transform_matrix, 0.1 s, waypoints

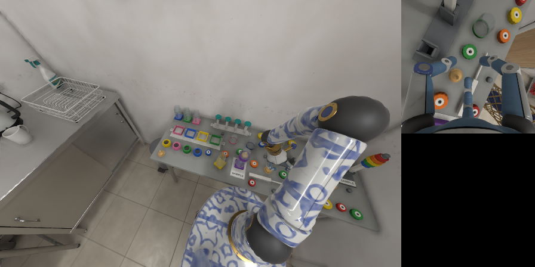R 428 -150 893, 1 -55 -83, -100 -3 0, 49, tips 0 -33 147, 28 16 147, -28 16 146. Base. Camera 10 174 1592, 56 19 -80, 32 -95 0
matrix: 0.023 -1.000 0.012 0.428 -0.835 -0.025 -0.550 -0.150 0.551 0.003 -0.835 0.893; gripper: 0.049; thumb: 0.000 -0.033 0.147; index: 0.028 0.016 0.147; middle: -0.028 0.016 0.146
base: 0.000 0.000 0.000

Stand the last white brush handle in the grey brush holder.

matrix: 0.026 -1.000 0.000 0.404 -0.940 -0.025 -0.341 -0.131 0.341 0.009 -0.940 0.888; index: 0.027 0.016 0.147; middle: -0.029 0.016 0.147
